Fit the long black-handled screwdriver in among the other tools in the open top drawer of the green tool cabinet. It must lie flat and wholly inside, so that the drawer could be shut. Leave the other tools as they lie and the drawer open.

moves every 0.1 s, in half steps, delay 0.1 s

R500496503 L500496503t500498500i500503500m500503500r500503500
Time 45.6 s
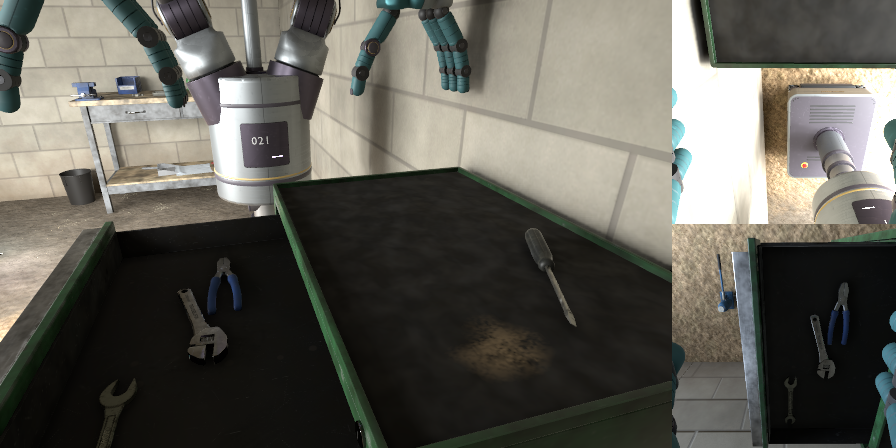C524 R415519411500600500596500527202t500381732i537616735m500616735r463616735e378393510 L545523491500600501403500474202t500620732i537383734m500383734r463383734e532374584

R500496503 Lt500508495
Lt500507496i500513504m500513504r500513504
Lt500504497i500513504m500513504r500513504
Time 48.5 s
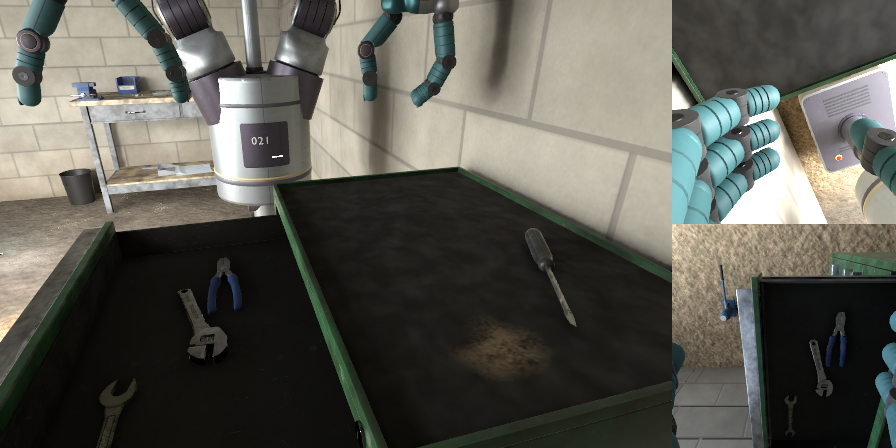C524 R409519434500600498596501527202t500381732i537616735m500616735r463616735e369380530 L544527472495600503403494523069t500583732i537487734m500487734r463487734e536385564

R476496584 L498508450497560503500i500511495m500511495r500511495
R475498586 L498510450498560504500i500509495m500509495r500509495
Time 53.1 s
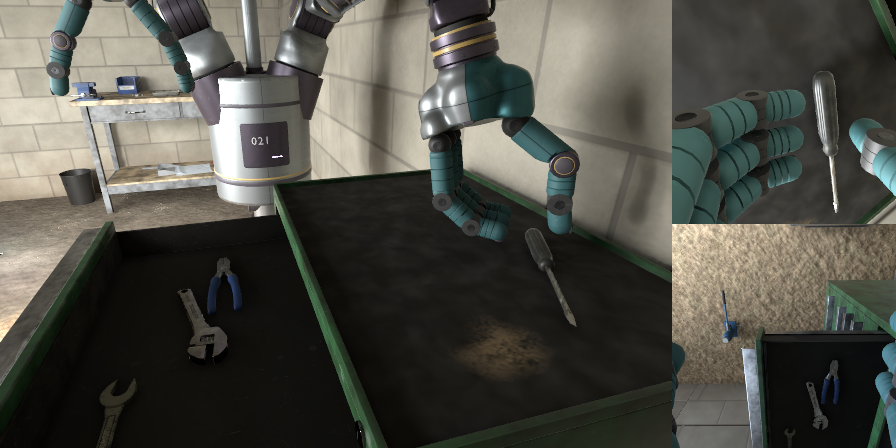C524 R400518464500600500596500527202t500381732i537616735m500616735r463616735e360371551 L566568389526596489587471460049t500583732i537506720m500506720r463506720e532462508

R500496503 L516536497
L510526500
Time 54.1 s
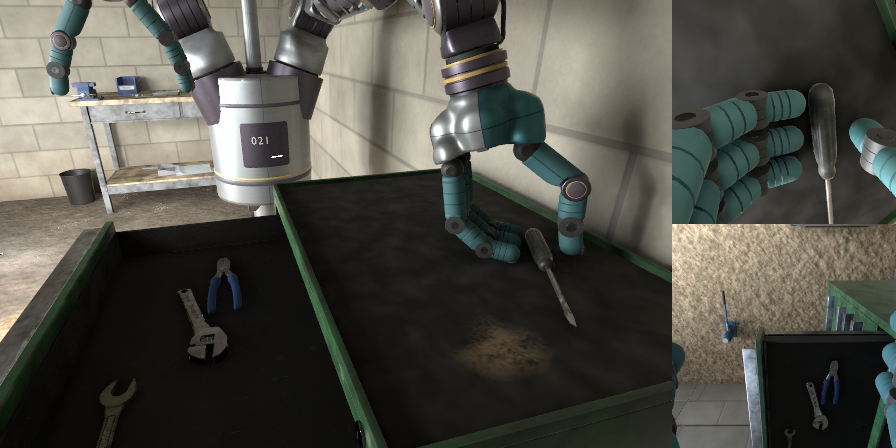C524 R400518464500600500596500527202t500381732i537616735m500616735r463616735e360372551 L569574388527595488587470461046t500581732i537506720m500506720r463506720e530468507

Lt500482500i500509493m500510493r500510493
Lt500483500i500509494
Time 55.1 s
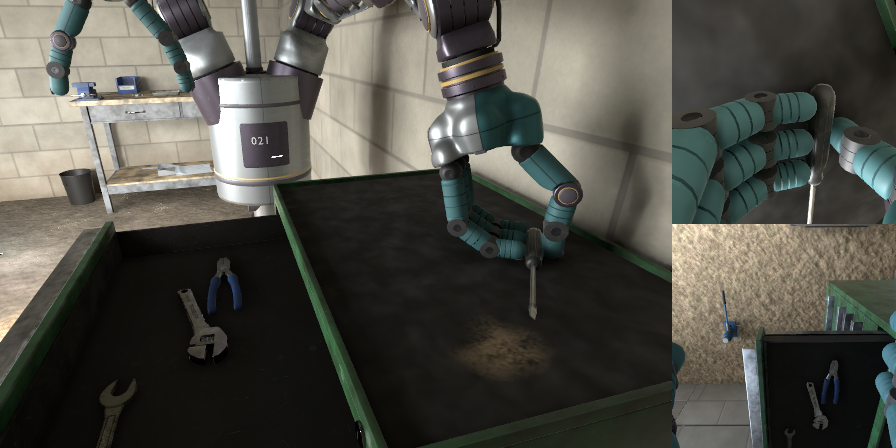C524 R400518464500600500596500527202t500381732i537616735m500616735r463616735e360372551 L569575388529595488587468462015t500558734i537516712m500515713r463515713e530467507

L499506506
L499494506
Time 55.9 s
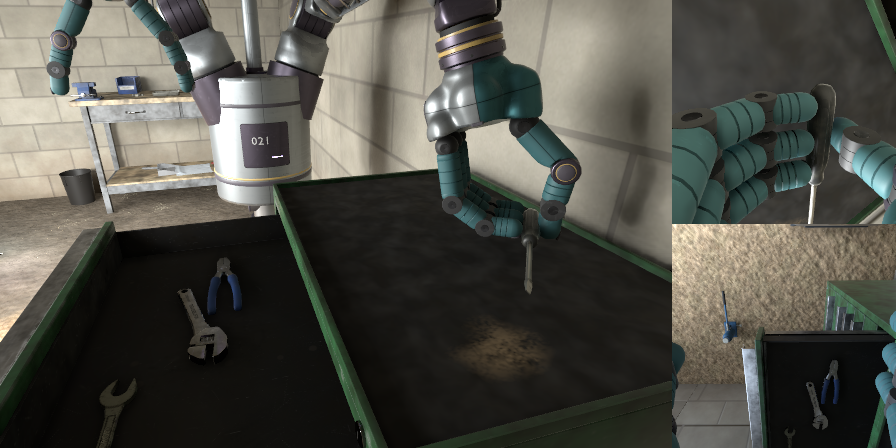C524 R400518464500600500596500527202t500381732i537616735m500616735r463616735e360371551 L562564387527596488587471461014t500558734i537516712m500516713r463516712e528458508

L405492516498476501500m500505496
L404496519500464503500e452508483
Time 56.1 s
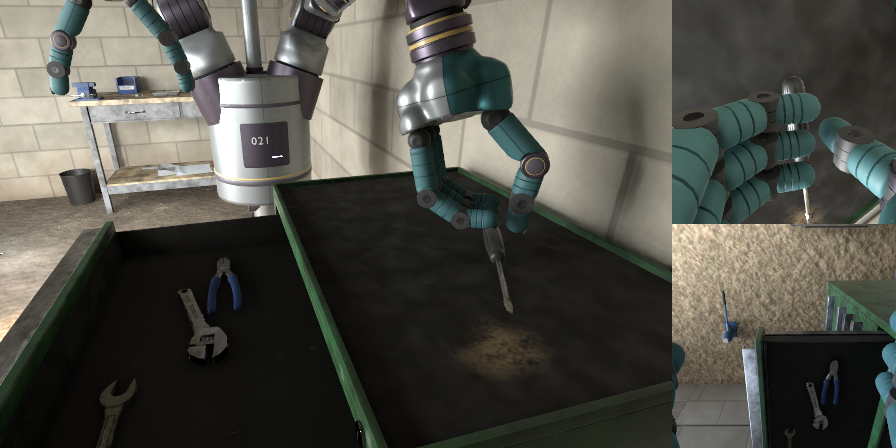C524 R400518464500600500596500527202t500381732i537616735m500616735r463616735e360372551 L551563389528595489590470468000t500546734i537519710m500518711r463521709e525453508

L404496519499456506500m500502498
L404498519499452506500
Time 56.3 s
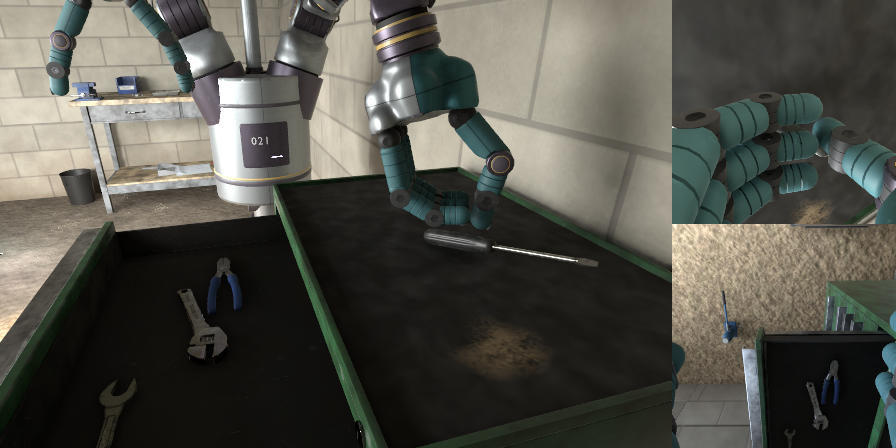C524 R400518464500600500596500527202t500381732i537616735m500616735r463616735e360371551 L541563390528596492594471482000t500544733i537520710m500520709r463521709e520453506

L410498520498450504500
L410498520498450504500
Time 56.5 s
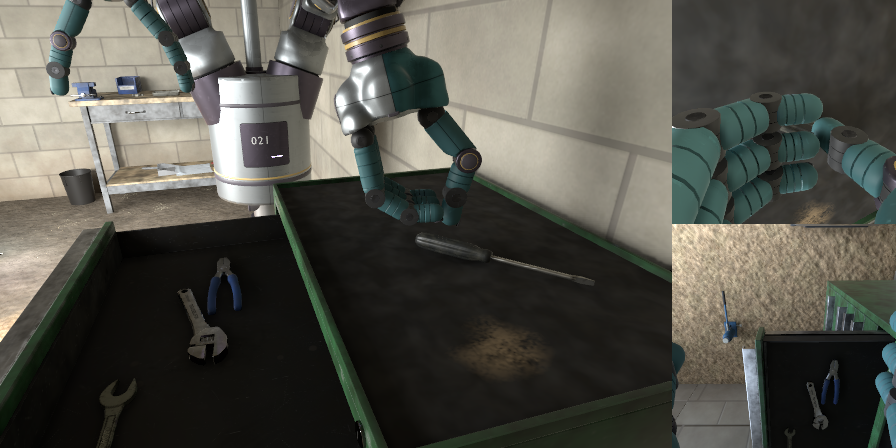C524 R400518464500600500596500527202t500381732i537616735m500616735r463616735e360371551 L533563392528596495596472496000t500544733i537520710m500520709r463521709e517453505

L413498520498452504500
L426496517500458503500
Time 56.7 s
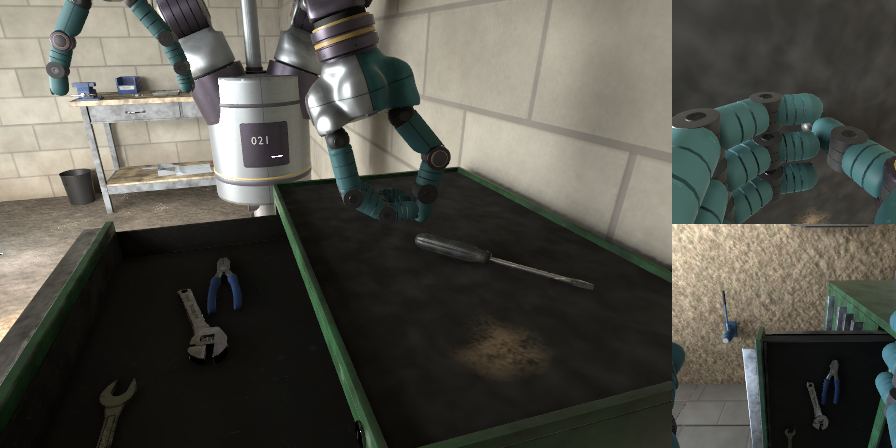C524 R400518464500600500596500527202t500381732i537616735m500616735r463616735e360371551 L521563394527596500594473519000t500544733i537520710m500520709r463521709e508454503

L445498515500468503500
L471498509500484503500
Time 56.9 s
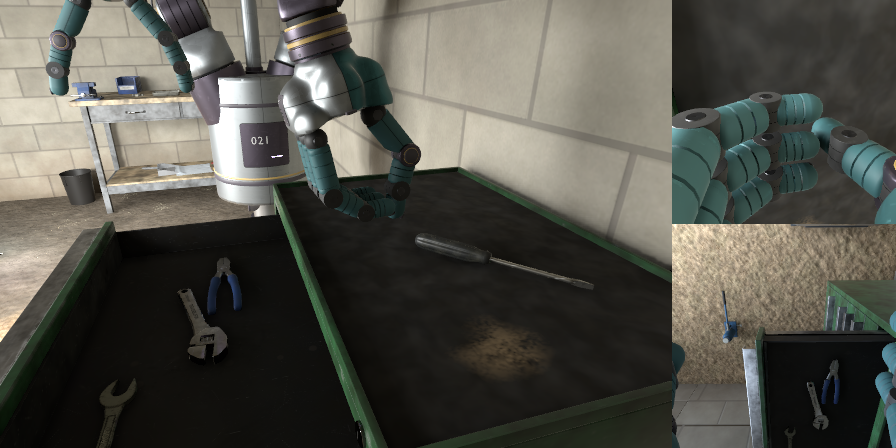C524 R400518464500600500596500527202t500381732i537616735m500616735r463616735e360371551 L515563395526596503592474531000t500544733i537520710m500520709r463521709e505456502

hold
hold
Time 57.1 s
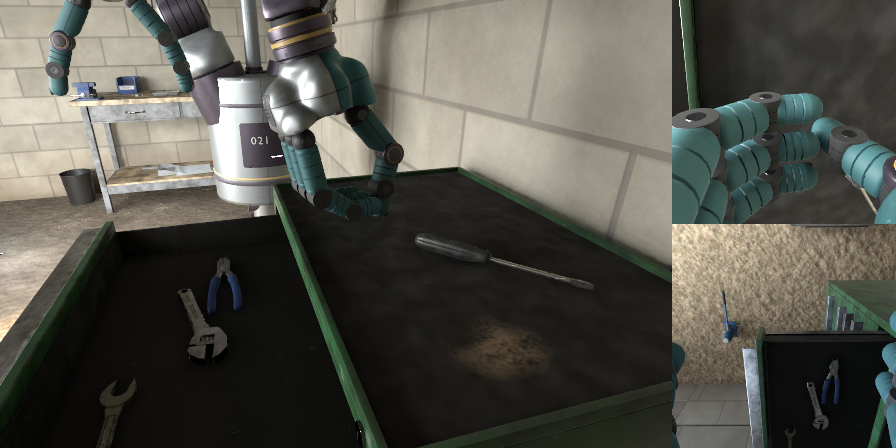C524 R400518464500600500596500527202t500381732i537616735m500616735r463616735e360371551 L510563396526597505589474538000t500544733i537520710m500520709r463521709e502457501

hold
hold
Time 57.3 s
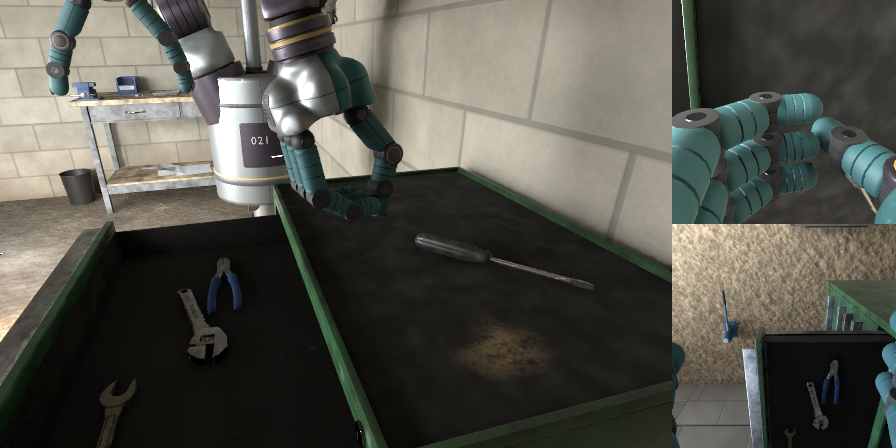C524 R400518464500600500596500527202t500381732i537616735m500616735r463616735e360371551 L511563396525597505589475537000t500544733i537520710m500520709r463521709e502457501

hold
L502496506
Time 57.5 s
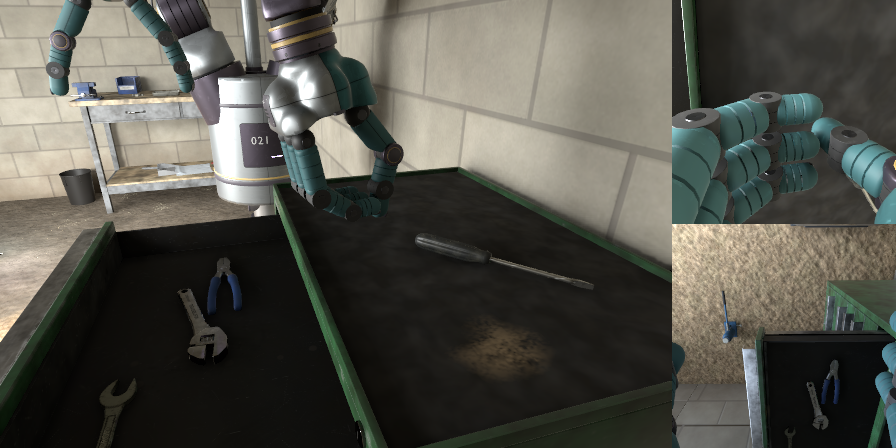C524 R400518464500600500596500527202t500381732i537616735m500616735r463616735e360371551 L511563396525597505589475537000t500544733i537520710m500520709r463521709e502457501

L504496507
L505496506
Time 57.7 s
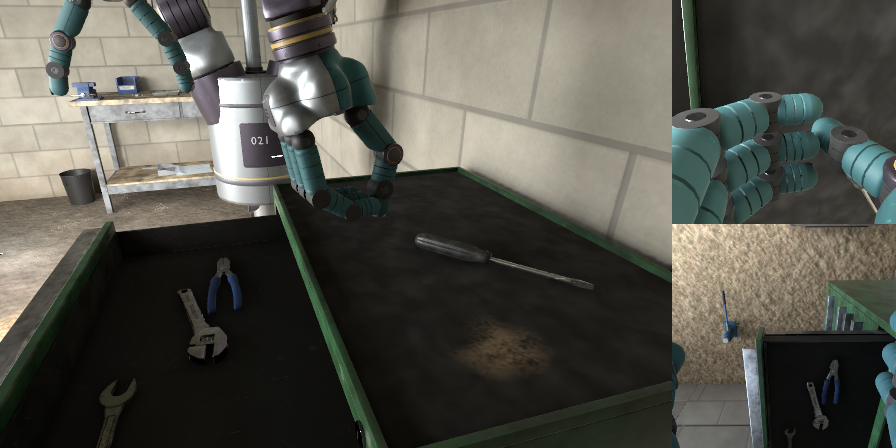C524 R400518464500600500596500527202t500381732i537616735m500616735r463616735e360371551 L511563396525597505589475537000t500544733i537520710m500520709r463521709e503457501

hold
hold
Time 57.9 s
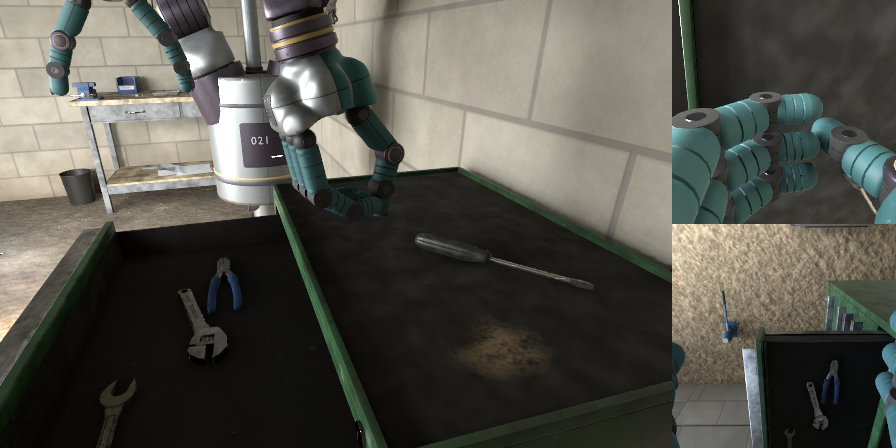C524 R400518464500600500596500527202t500381732i537616735m500616735r463616735e360371551 L511563396525597505589475537000t500544733i537520710m500520709r463521709e503456502

hold
Lt500515500i500490507m500490507r500490507
hold
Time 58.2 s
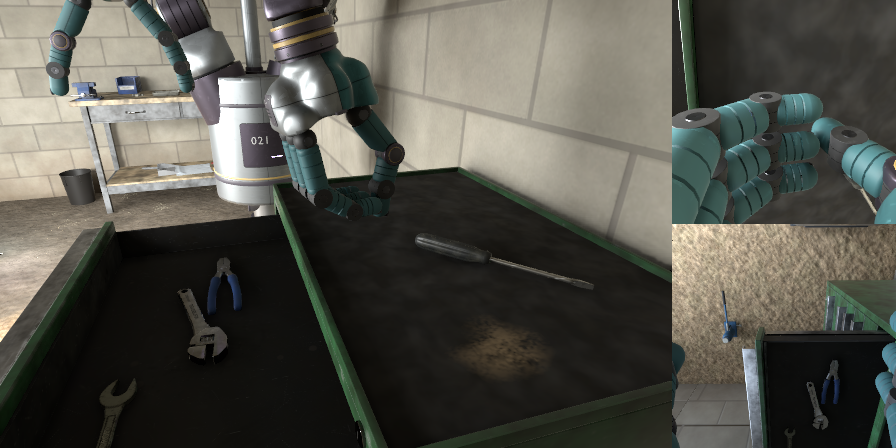C524 R400518464500600500596500527202t500381732i537616735m500616735r463616735e360371551 L511563396525597505589475537000t500544733i537520710m500520709r463521709e503456502

Lt500515500i500490507m500490507r500490507
Lt500515499i500493505m500493505r500492506
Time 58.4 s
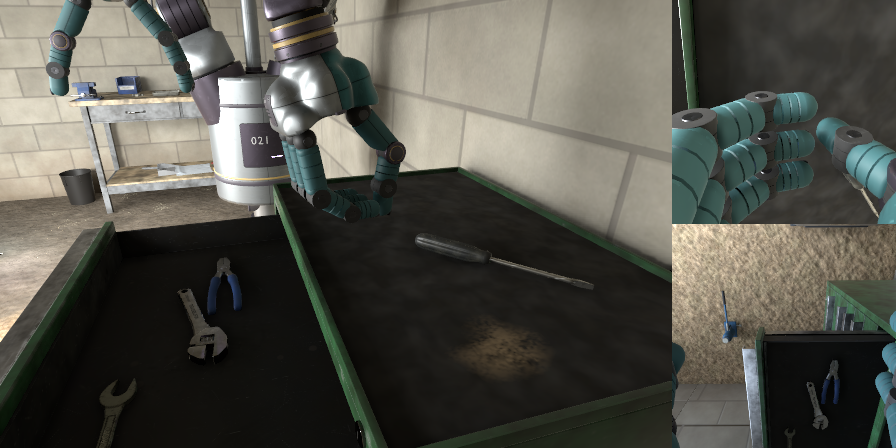C524 R400518464500600500596500527202t500381732i537616735m500616735r463616735e360371551 L511563396525597505589475537011t500552733i537513714m500514714r463515714e503456502

Lt500515499m500495504r500494505
Lt500513499i500497503
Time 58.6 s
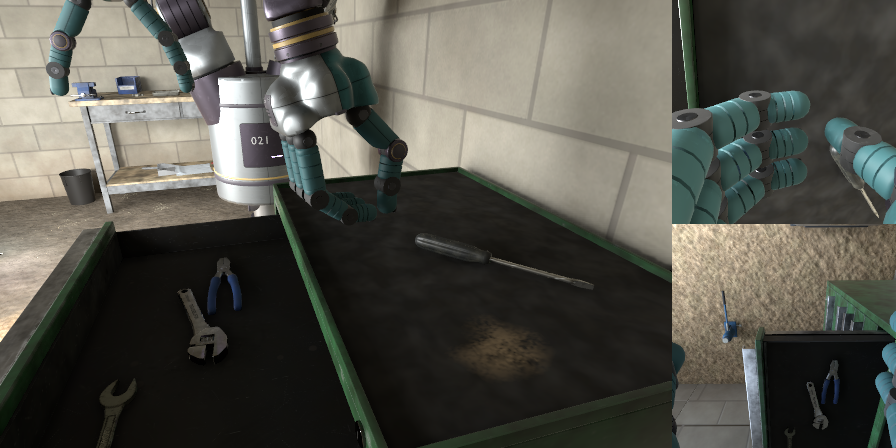C524 R400518464500600500596500527202t500381732i537616735m500616735r463616735e360371551 L511563396525597505589475537025t500562733i537508718m500509718r463509718e503456502

Lm500499502
hold
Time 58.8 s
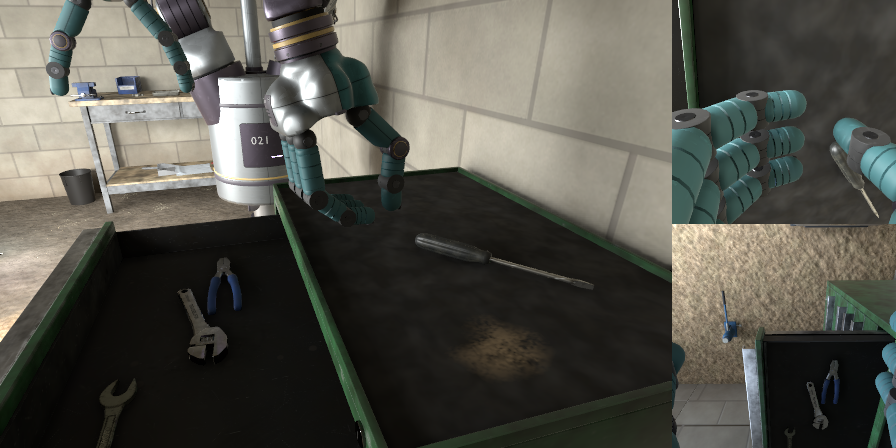C524 R400518464500600500596500527202t500381732i537616735m500616735r463616735e360371551 L511563396525597505589475537033t500568732i537507719m500507719r463507720e503456502

hold
hold
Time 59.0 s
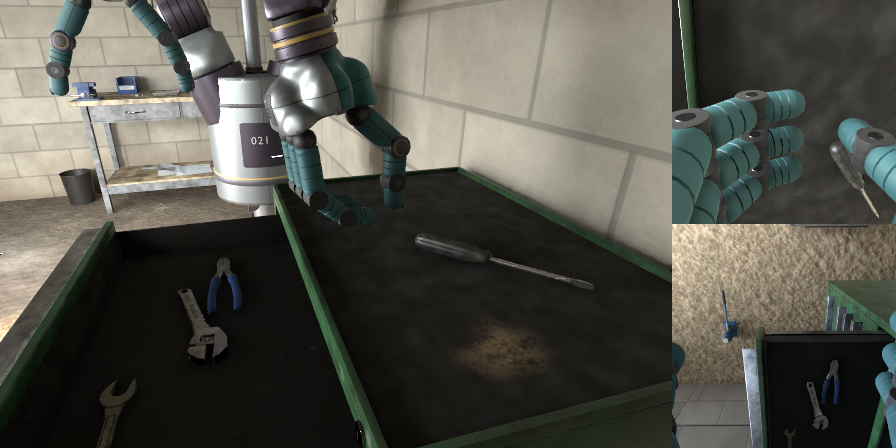C524 R400518464500600500596500527202t500381732i537616735m500616735r463616735e360371551 L511563396525597505589475537037t500572732i537506720m500507720r463507720e503456502

hold
L505496503496490501500
L511494504491476502500
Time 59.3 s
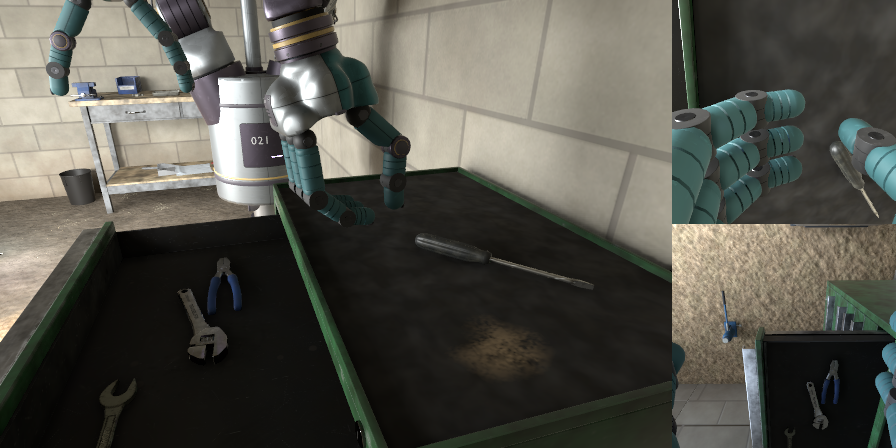C524 R400518464500600500596500527202t500381732i537616735m500616735r463616735e360371551 L511563396525597505588475540037t500572732i537506720m500507720r463507720e504456502

L522490505488458505500
L529488504482442507500
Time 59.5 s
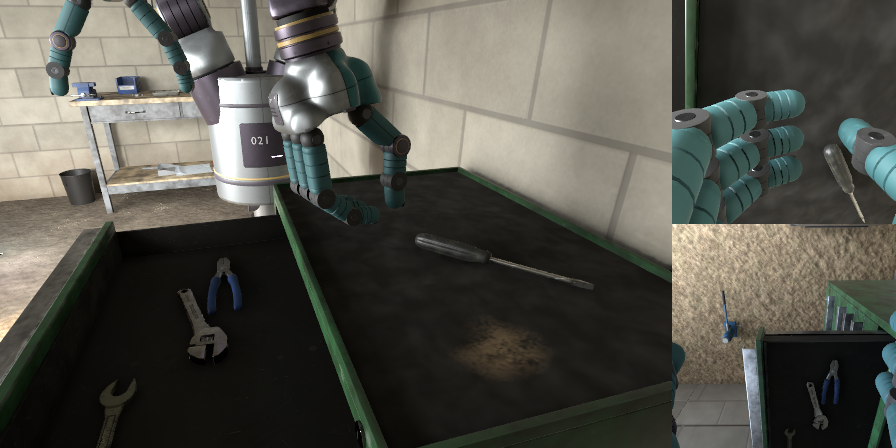C524 R400518464500600500596500527202t500381732i537616735m500616735r463616735e360371551 L513563396523597504581478554037t500572732i537506720m500507720r463507720e505455502

L537486503478432508500
L538488505478428508500
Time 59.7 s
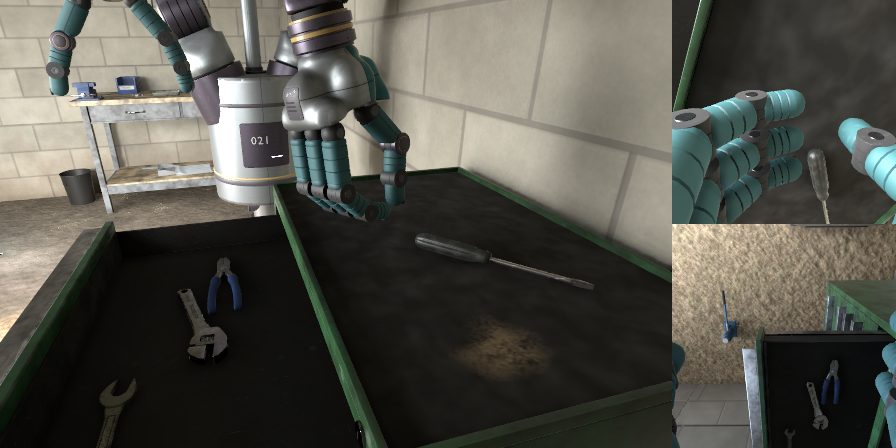C524 R400518464500600500596500527202t500381732i537616735m500616735r463616735e360371551 L516562396521598502570483570037t500572732i537506720m500507720r463507720e507453503

L538488505480426511500e541492512
L537488503480424511500e540496511
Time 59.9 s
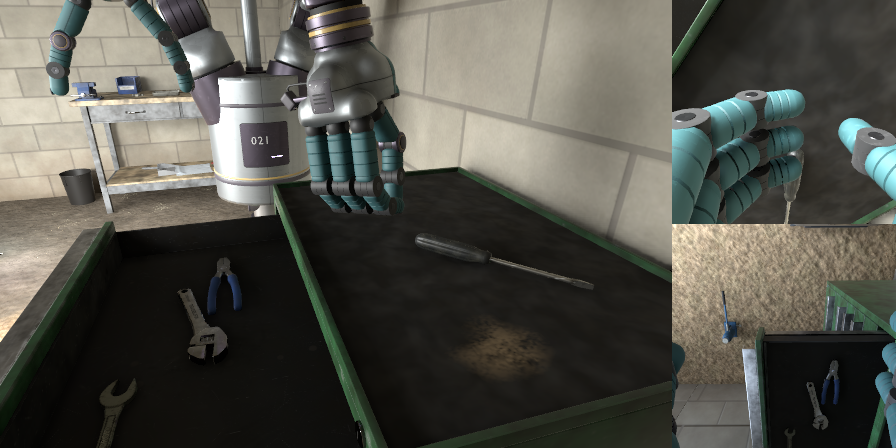C524 R400518464500600500596500527202t500381732i537616735m500616735r463616735e360371551 L520561396517599500541493591037t500572732i537506720m500507720r463507720e514448506

L539490504482424512500e536494512
L537490503483426514500e533494512
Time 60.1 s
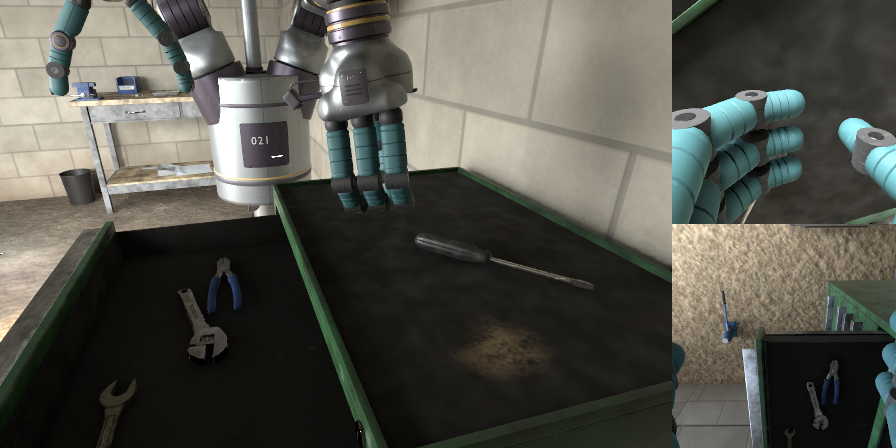C524 R400518464500600500596500527202t500381732i537616735m500616735r463616735e360372551 L524561396514599497512501599037t500572732i537506720m500507720r463507720e518446508

L539490504486426514500
L539490504486424514500
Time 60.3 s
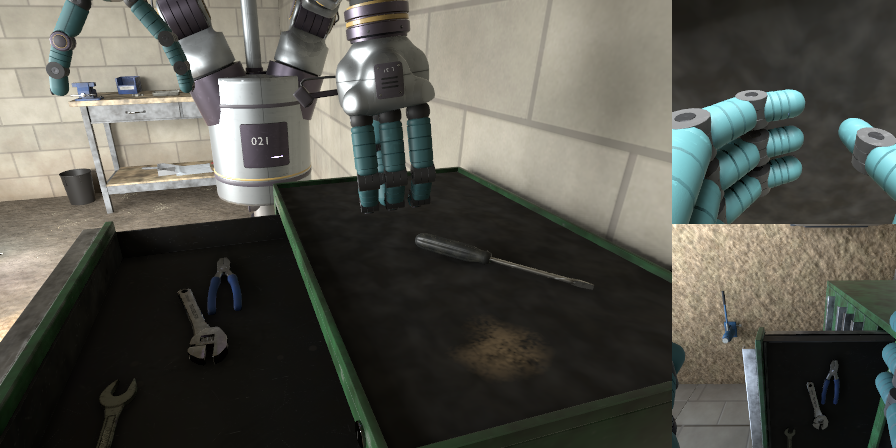C524 R400518464500600500596500527202t500381732i537616735m500616735r463616735e360372551 L528560396510599495483507598037t500572732i537506720m500507720r463507720e522444509

L537494503487424516500
L537494503489426515500
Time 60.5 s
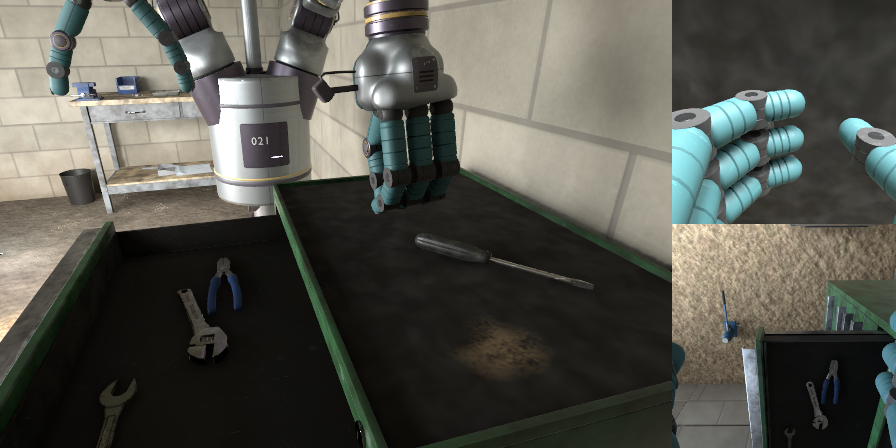C524 R400518464500600500596500527202t500381732i537616735m500616735r463616735e360372551 L531560396507600493461509592037t500572732i537506720m500507720r463507720e524443510

L537494503490426516500
L537498503491424518500
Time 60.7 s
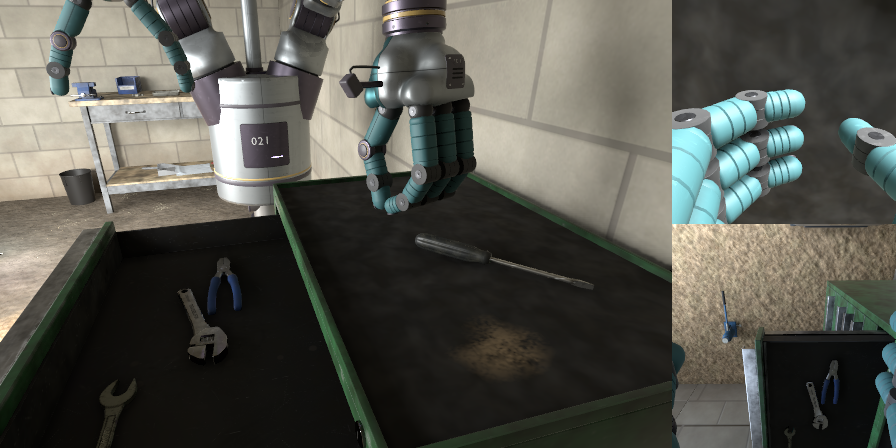C524 R400518464500600500596500527202t500381732i537616735m500616735r463616735e360372551 L535559396504599491436510576037t500572732i537506720m500507720r463507720e526442512

L538500502492424519500
L537498503492426519500
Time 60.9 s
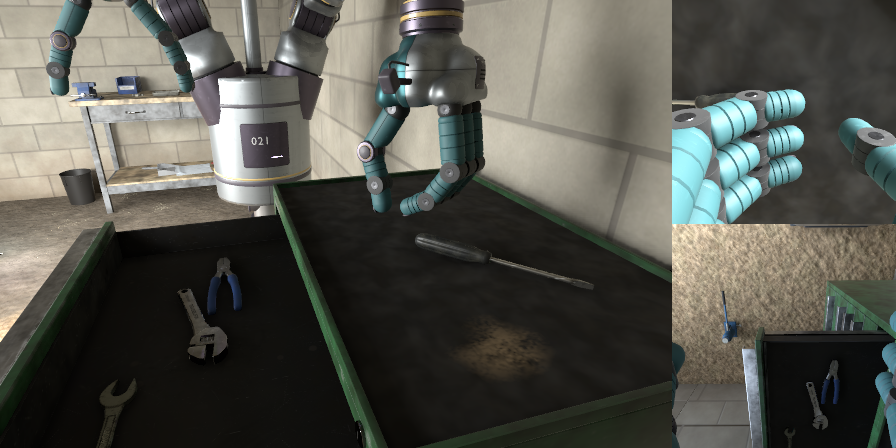C524 R400518464500600500596500527202t500381732i537616735m500616735r463616735e360372551 L539560396500599488416506553037t500572732i537506720m500507720r463507720e529441513

L537498503495426519500
L537500503497426521500
